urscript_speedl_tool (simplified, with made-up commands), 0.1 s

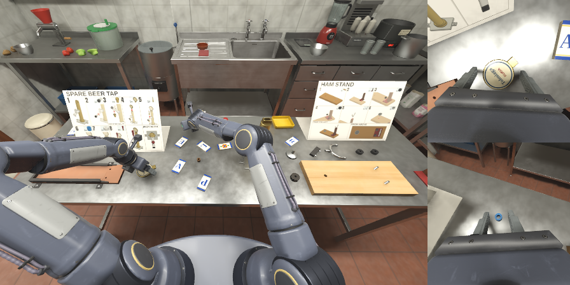R -140 636 685, -31 73 61, 89 0 46, 41. L -319 644 401, 10 97 23, 91 0 -41, 96. Base. Head 0 49. Camera 658, 0 75 66, 100 0 0

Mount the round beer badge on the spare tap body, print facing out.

right: speedl(in_tool([0.000, 0.000, 0.000, 0.00, 0.00, 0.00]), a=5)
right: rq_move(231)
left: speedl(in_tool([0.000, 0.000, 0.000, 0.00, 0.00, 0.00]), a=5)
left: rq_move(125)
set_base([0.000, 0.000, 0.00])
set_head([0.00, 0.00])
